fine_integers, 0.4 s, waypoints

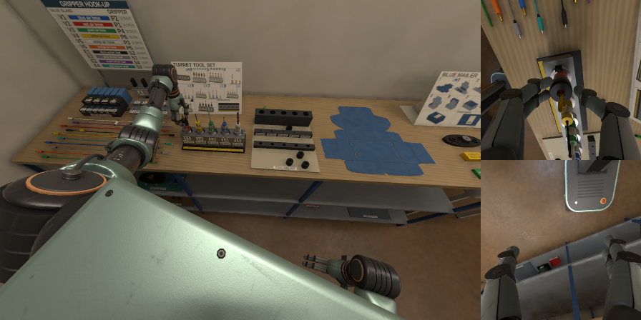R 226 -258 47, 1 0 -100, 1 100 0, 126, tips 0 -75 146, 12 74 147, -12 74 147. L 558 547 168, 0 0 -100, 99 12 0, 33, tips 0 29 145, 12 -20 147, -12 -23 147. Base. Head 24 57. Camera 116 30 737, 50 23 -84, 41 -91 0
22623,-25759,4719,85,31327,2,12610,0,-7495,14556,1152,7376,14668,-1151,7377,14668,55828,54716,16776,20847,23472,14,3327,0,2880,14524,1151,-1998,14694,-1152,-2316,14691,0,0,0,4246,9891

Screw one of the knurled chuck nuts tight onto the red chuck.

22635,-25761,4718,82,31341,0,12610,0,-7487,14559,1152,7360,14675,-1152,7361,14675,55887,54704,16765,22192,22208,-11,1122,0,535,13727,1151,-249,13942,-1151,-370,13940,16,-8,4,4231,9891
